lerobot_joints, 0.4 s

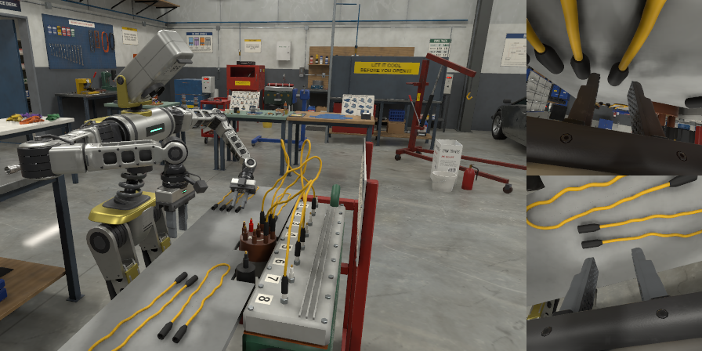R joints 101 77 -99 112 -87 92 -141, 381 -361 197, 0 0 -100, -6 -100 0, 39. L joints 74 78 -117 100 146 -46 69, 324 267 27, 1 -76 -65, 100 2 -1, 32. Torso joints 469. Base. Camera 830 -1159 610, -26 92 -28, 96 27 2
{"right_j1.pos": 101.5, "right_j2.pos": 77.4, "right_j3.pos": -98.5, "right_j4.pos": 112.4, "right_j5.pos": -86.8, "right_j6.pos": 91.5, "right_j7.pos": -141.5, "right_grip.pos": 35, "left_j1.pos": 74.3, "left_j2.pos": 78.3, "left_j3.pos": -117.1, "left_j4.pos": 100.4, "left_j5.pos": 146.2, "left_j6.pos": -45.6, "left_j7.pos": 68.7, "left_grip.pos": 29, "t1.pos": 469.3, "forward.pos": 0.0, "left.pos": 0.0, "turn_left.pos": 0.0}

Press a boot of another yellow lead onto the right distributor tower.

{"right_j1.pos": 101.5, "right_j2.pos": 77.5, "right_j3.pos": -98.5, "right_j4.pos": 112.3, "right_j5.pos": -86.9, "right_j6.pos": 91.5, "right_j7.pos": -141.7, "right_grip.pos": 35, "left_j1.pos": 72.6, "left_j2.pos": 77.1, "left_j3.pos": -116.9, "left_j4.pos": 99.1, "left_j5.pos": 147.4, "left_j6.pos": -44.7, "left_j7.pos": 66.8, "left_grip.pos": 29, "t1.pos": 469.3, "forward.pos": -0.2, "left.pos": 0.0, "turn_left.pos": 0.0}
